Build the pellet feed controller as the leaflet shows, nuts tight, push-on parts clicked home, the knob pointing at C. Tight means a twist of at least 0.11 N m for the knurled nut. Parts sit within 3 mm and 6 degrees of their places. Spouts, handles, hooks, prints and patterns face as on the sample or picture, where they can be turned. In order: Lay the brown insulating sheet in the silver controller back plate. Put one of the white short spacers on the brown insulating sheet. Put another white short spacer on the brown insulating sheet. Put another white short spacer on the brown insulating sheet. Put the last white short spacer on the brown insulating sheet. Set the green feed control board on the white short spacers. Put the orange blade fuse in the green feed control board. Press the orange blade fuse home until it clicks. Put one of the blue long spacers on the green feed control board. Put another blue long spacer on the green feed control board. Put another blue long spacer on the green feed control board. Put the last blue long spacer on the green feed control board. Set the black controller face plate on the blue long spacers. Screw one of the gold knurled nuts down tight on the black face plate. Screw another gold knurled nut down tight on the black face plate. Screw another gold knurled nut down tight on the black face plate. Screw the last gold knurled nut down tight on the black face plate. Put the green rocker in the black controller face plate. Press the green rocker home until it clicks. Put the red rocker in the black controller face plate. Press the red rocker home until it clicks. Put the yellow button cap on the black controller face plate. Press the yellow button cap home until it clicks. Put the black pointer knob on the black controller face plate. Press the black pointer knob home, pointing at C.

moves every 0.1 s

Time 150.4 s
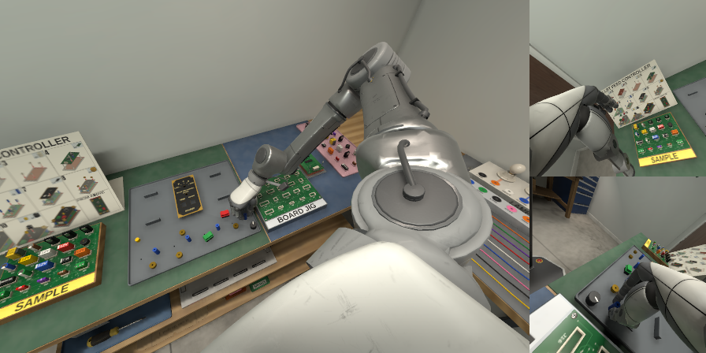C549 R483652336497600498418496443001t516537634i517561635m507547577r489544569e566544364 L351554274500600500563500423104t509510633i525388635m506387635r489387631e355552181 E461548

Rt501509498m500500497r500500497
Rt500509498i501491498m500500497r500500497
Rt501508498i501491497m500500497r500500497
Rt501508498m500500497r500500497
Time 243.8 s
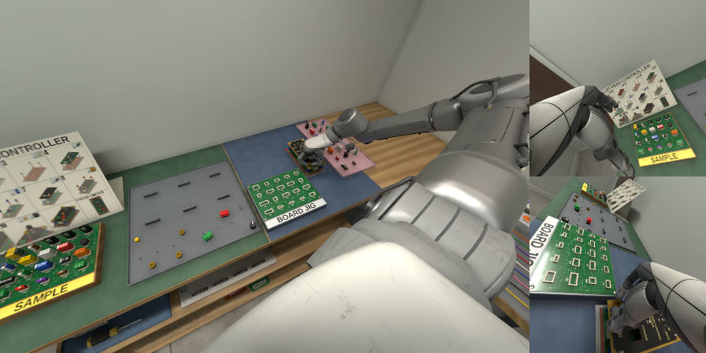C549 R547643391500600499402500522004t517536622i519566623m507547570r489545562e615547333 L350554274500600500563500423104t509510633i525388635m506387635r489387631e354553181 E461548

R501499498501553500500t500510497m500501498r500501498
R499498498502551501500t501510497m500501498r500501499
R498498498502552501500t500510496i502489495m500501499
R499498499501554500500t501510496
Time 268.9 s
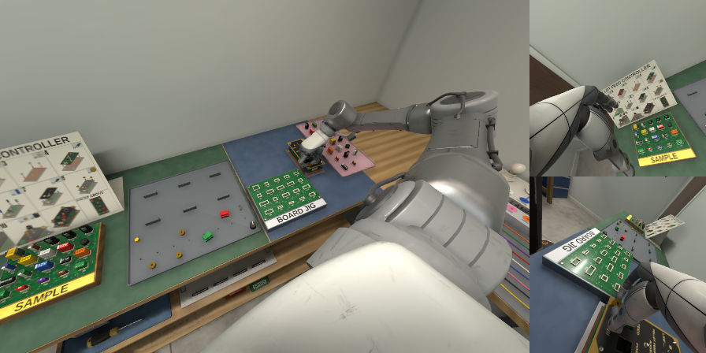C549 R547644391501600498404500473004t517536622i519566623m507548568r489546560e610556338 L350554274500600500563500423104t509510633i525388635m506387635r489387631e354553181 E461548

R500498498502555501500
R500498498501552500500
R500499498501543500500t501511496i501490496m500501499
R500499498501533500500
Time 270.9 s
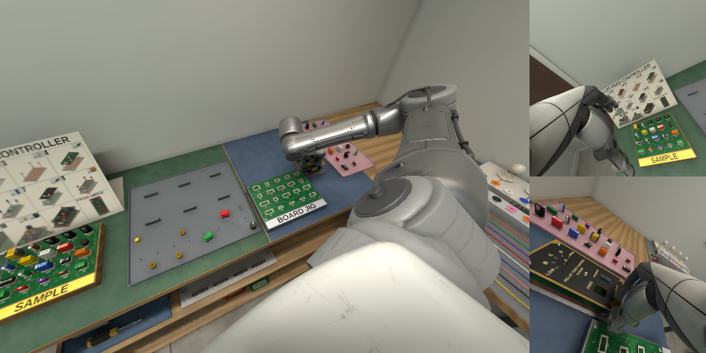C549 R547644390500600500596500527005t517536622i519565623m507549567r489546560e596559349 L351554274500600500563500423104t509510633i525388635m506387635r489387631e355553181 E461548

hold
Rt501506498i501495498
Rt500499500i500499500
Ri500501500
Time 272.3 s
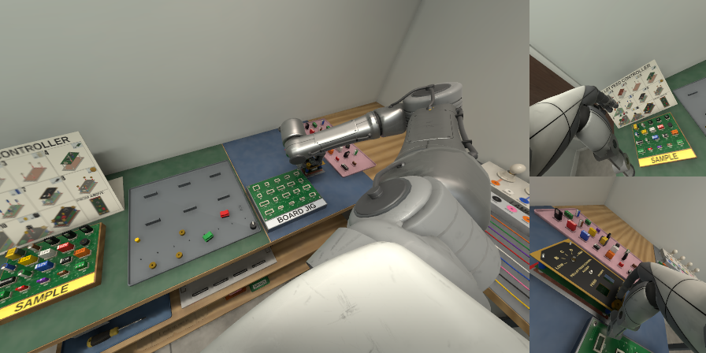C549 R547644391501600500588499548015t516529622i518572623m507548577r489544569e599556347 L351554274500600500563500423104t509510633i525388635m506387635r489387631e355553181 E461548

R501499498500445501500m500500502
R501499498500444501500m500499501
R501499499500444501500m500500501
R500498500500444501500
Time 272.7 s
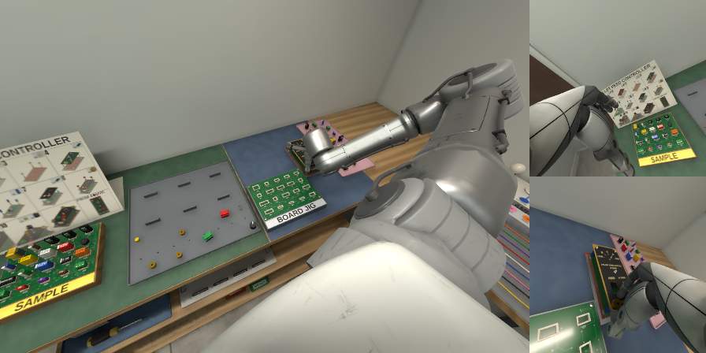C549 R547644391500600500526500597014t516529622i518572623m507547580r489543571e609543339 L350554274500600500563500423104t509510633i525388635m506387635r489387631e354553181 E461548

R500498500501444501500
R500498499500449502500
R501499498500457502500
R501498499500463502500
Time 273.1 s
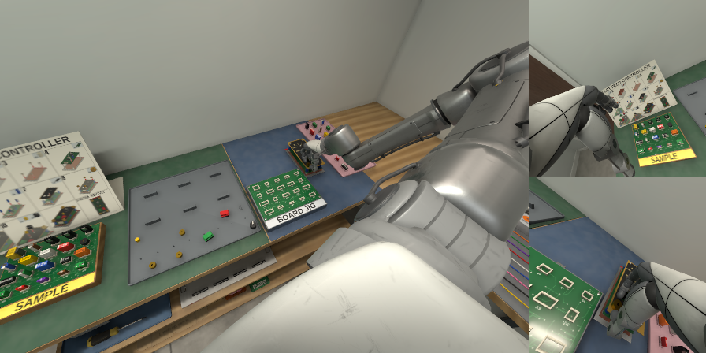C549 R546644391500600501454500589014t516529622i518572624m507547580r489543571e612533334 L350554275500600500563500423104t509510633i525388635m506387635r489387631e354553181 E461548

R500499499500466501500
R501500498499471500500
R503501498499476500500
R502499500499477501500
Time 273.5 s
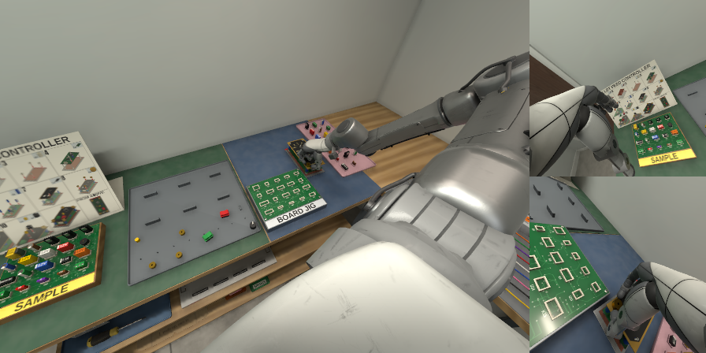C549 R547644391500600500420500561014t516529622i518572623m507547580r489543571e615538331 L350554274500600500563500423104t509510633i525388635m506387635r489387631e354553181 E461548

R502498499500477501500
R500498499500470500500
R500499500500458500500
R500499500500449500500
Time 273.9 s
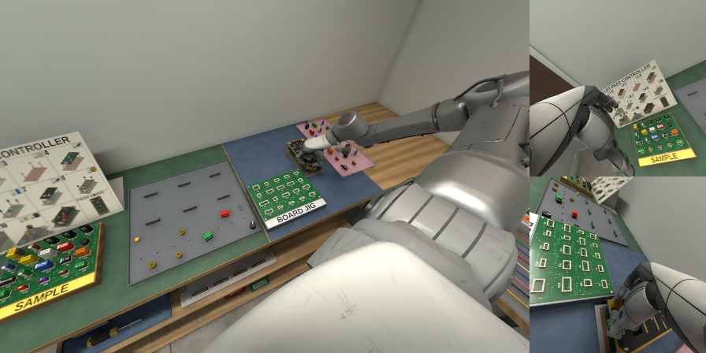C549 R547644392500600500402500517014t516529622i518572623m507547580r489543571e615547333 L350554275500600500563500423104t509510633i525388635m506387635r489387631e354553182 E461548

R500499499499445500500
R499499500499445499500
R499499500499445499500
R499498499500445499500
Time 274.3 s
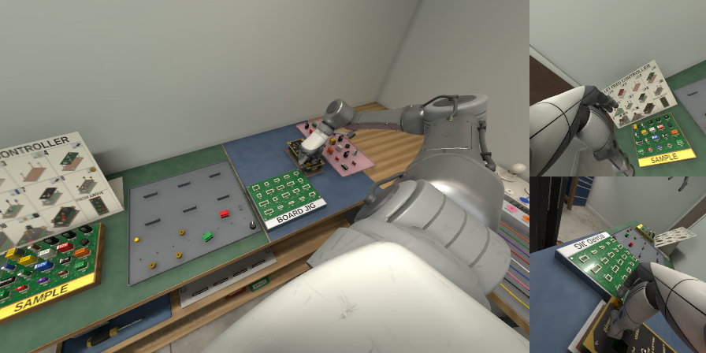C549 R547644391499600500420499440014t516529622i518572623m507547580r489543571e604561342 L350554274500600500563500423104t509510633i525388635m506387635r489387631e354553181 E461548

R498498498500445499500
R498498498500445498500
R498498499500444498500
R499497499500445498500
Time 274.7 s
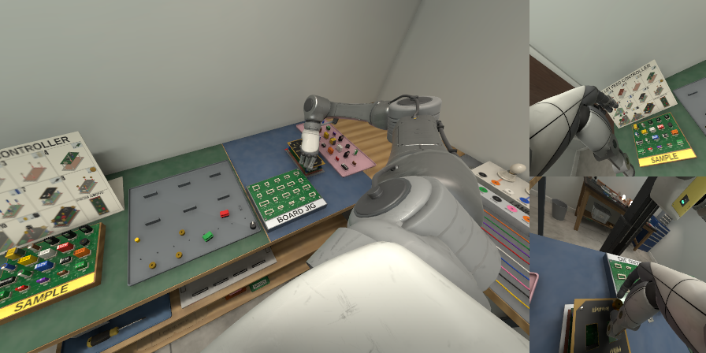C549 R547644391499600500489500401014t516530622i518572623m507547580r489543571e590566352 L351554274500600500563500423104t509510633i525388635m506387635r489387631e354553181 E461548

R500498498500445498500
R500498498500457498500
R500498499501479499500
R500498499501494499500
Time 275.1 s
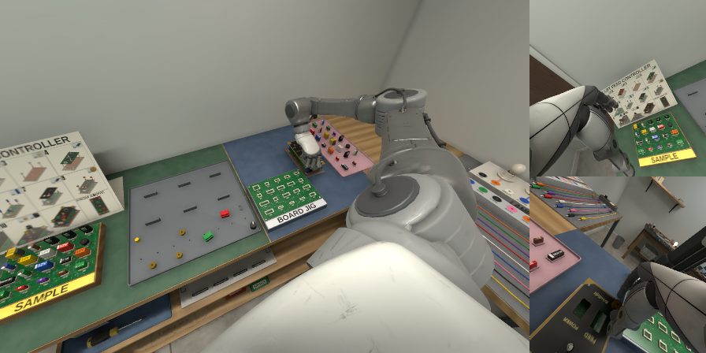C549 R547644391500600500546500411014t516530622i518572623m507547580r489543571e585563355 L351554274500600500563500423104t509510633i525388635m506387635r489387631e355553181 E461548

hold
hold
Rt501504500i501497500
R499500499t501505500i501495500
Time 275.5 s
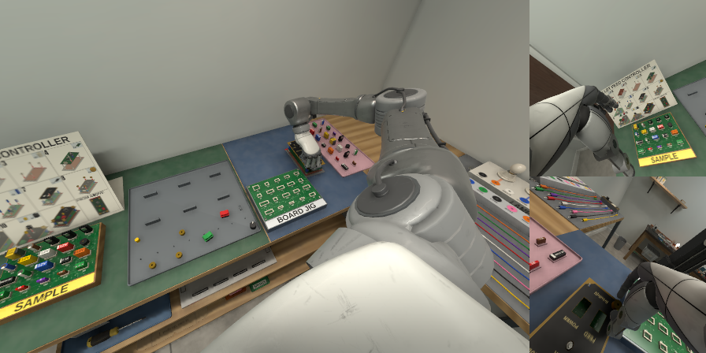C549 R547644391500600500547500412013t516530622i518572624m507547580r489543571e584563355 L351554274500600500563500423104t509510633i525388635m506387635r489387631e354553181 E461548

Rt501505500
R500499498t501505500i500495500
Rt500502500i500495500
R501499499500503500500t500500499i500498500
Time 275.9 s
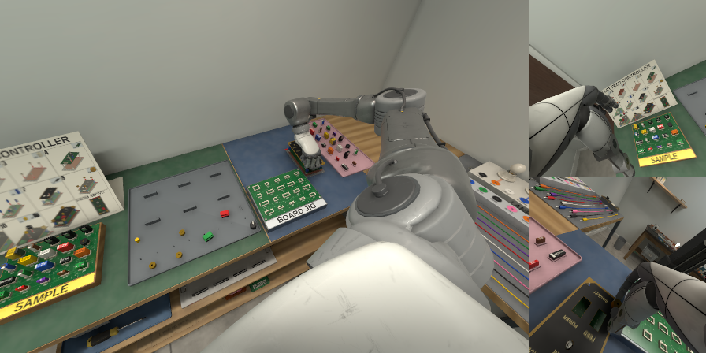C549 R546644391501600500547500412006t517534623i518566624m507547580r489543571e584563355 L351554274500600500563500423104t509510633i525388635m506387635r489387631e355553181 E461548

R500499499500517500500t501508497i501494497m500500499r500500499
R500499500500532500500t501515495i502488494m500500496r500500497
R500499500500539500500t502520493i503483491
R501499499500541501500t501518493m500500496r500500497
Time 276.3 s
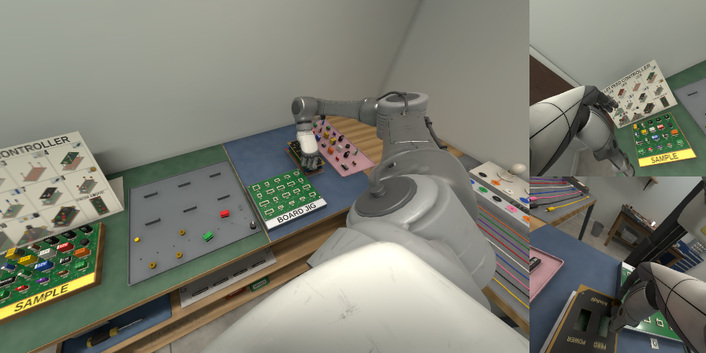C549 R546644391501600500509500400004t517536622i518566623m507547577r489544569e587565354 L351554274500600500563500423104t509510633i525388635m506387635r489387631e355553181 E461548

R501499498500541501500t502518493i504482491m500500497r500500497
R501499498500540500500t501518493m500500497r500500497
R501499498501535500500t502518493i503483491m500500497r500500497
R501499498501530501500t501518493m500500497r500501497
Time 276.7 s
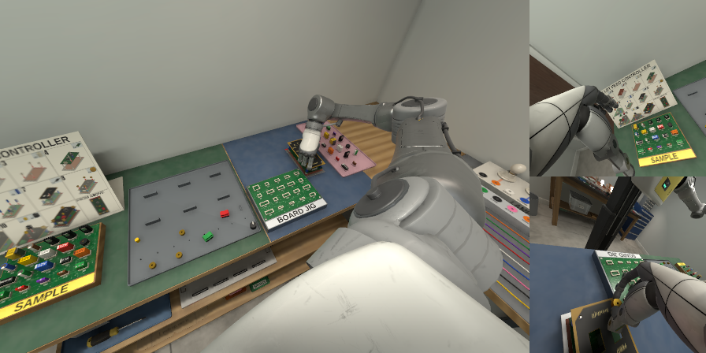C549 R546644391501600499454500411003t517536622i525564623m507547573r489544565e595565348 L351554274500600500563500423104t509510633i525388635m506387635r489387631e355553181 E461548

R501498498500528501500t502518493m500500497r500501497e517492489
R501499498500527501500t502519493m500500497r500501497
R501499498501527500500
R500499498501527500500t503518493m500501498r500501498
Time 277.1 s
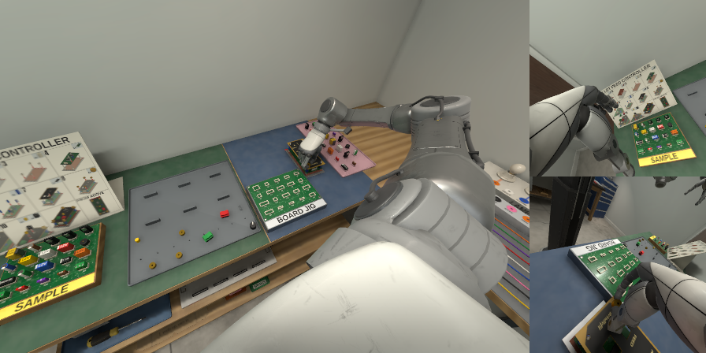C549 R546644391501600499422500437003t517536622i522564623m507547570r489545562e603562343 L351554274500600500563500423104t509510633i525388635m506387635r489387631e354553181 E461548

R500499498501527501500
R501499498501527501500
R501499498500527500500
R500499498500528500500
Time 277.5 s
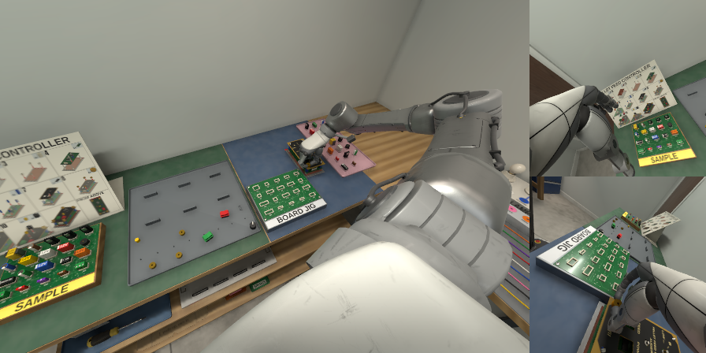C549 R546644391500600499404500473004t517536622i522564623m507548569r489546561e610556338 L350554274500600500563500423104t509510633i525388635m506387635r489387631e354553181 E461548

R500499498501528500500
R500499498501527500500
R500499498501527501500
R500499498501527501500
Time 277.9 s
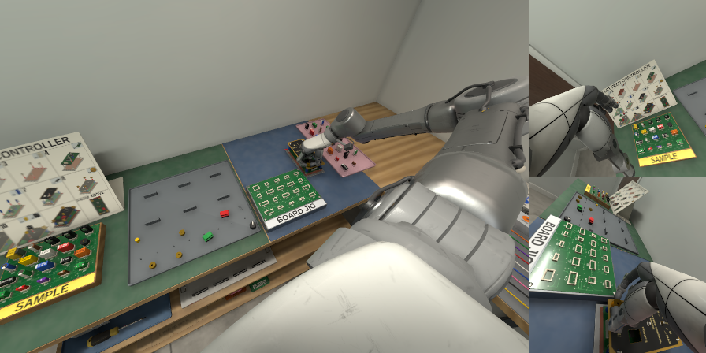C549 R546644391500600499401500513004t517536622i522564623m507548569r489546561e614548333 L350554274500600500563500423104t509510633i525388635m506387635r489387631e354553181 E461548

R500499498501527500500t504517494i499485492m500500499r500501499
R500498498500527500500t504519493i499484491
R500498498500527500500t504516494i500486493
R500499499500525500500t504515495i502488495
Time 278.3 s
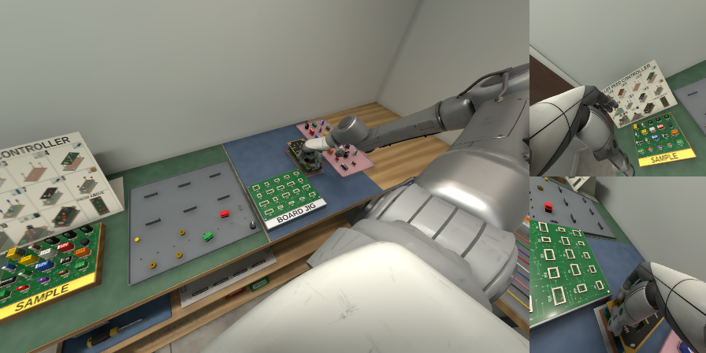C549 R546644391500600499414500552004t517536622i519565623m507548568r489547560e616541331 L350554275500600500563500423104t509510633i525388635m506387635r489387631e354553181 E461548

R500499499501516500500t504516494i502487494
Rt505518493i503486493
Rt504519493i503484492
Rt504519493
